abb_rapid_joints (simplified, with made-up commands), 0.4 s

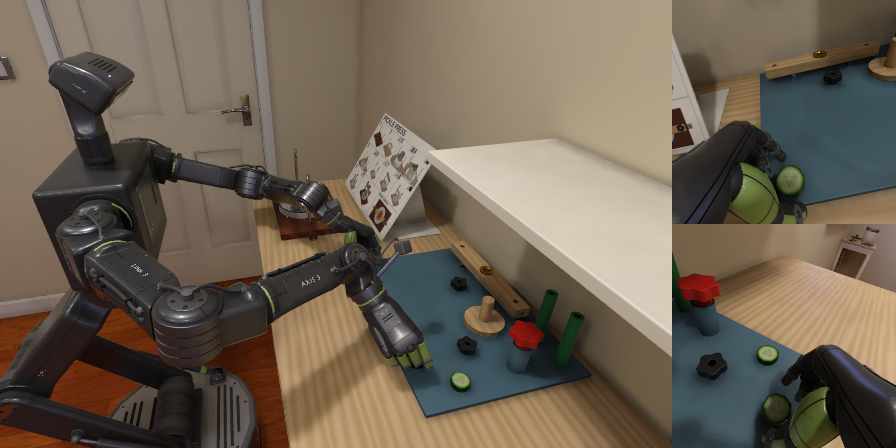R joints 89 58 -95 87 46 -79 125, 605 -437 37, 42 8 -90, 17 -99 -1, 34, tips 15 12 124, 15 80 125, 6 44 75, -10 41 66, -21 39 59. L joints 70 1 -68 73 33 -73 85, 599 -122 29, 7 -42 -91, -98 -18 1, 35, tips 15 -12 125, 15 -80 126, 6 -44 74, -10 -40 66, -21 -39 60. Torso joints 348. Base. Camera 331 -928 637, 20 84 -50, 97 -24 -1
T_ROB_R: MoveAbsJ [89.3,57.7,-95.4,87.3,46.3,-78.6,125.4], v10, fine, tool0;
T_ROB_R: g_MoveTo 34.4;
T_ROB_R: Set_thumb [15.0,12.3,124.5];
T_ROB_R: Set_index [15.2,79.8,125.3];
T_ROB_R: Set_middle [6.1,43.6,74.8];
T_ROB_R: Set_ring [-9.8,40.5,66.4];
T_ROB_R: Set_little [-20.8,39.3,59.3];
T_ROB_L: MoveAbsJ [69.8,1.4,-68.2,73.4,32.7,-72.6,85.4], v10, fine, tool0;
T_ROB_L: g_MoveTo 34.9;
T_ROB_L: Set_thumb [15.0,-12.1,124.7];
T_ROB_L: Set_index [14.9,-80.4,125.7];
T_ROB_L: Set_middle [6.1,-43.8,74.0];
T_ROB_L: Set_ring [-10.0,-40.0,66.0];
T_ROB_L: Set_little [-21.5,-38.9,59.6];
Set_torso [348.0];
Set_base [0.0,0.0,0.0];

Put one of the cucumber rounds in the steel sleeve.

T_ROB_R: MoveAbsJ [88.3,57.6,-95.6,87.2,45.6,-78.0,126.3], v30, fine, tool0;
T_ROB_R: g_MoveTo 25.2;
T_ROB_R: Set_thumb [15.0,18.4,124.5];
T_ROB_R: Set_index [15.3,72.1,125.4];
T_ROB_R: Set_middle [6.1,43.6,74.9];
T_ROB_R: Set_ring [-9.9,40.6,66.6];
T_ROB_R: Set_little [-20.5,39.3,59.2];
T_ROB_L: MoveAbsJ [69.6,1.4,-68.2,73.4,32.5,-72.4,85.4], v10, fine, tool0;
T_ROB_L: g_MoveTo 26.0;
T_ROB_L: Set_thumb [15.0,-17.9,124.7];
T_ROB_L: Set_index [14.9,-71.8,125.7];
T_ROB_L: Set_middle [6.1,-43.8,74.3];
T_ROB_L: Set_ring [-10.1,-40.0,66.3];
T_ROB_L: Set_little [-21.1,-38.9,60.0];
Set_base [0.0,0.1,0.0];
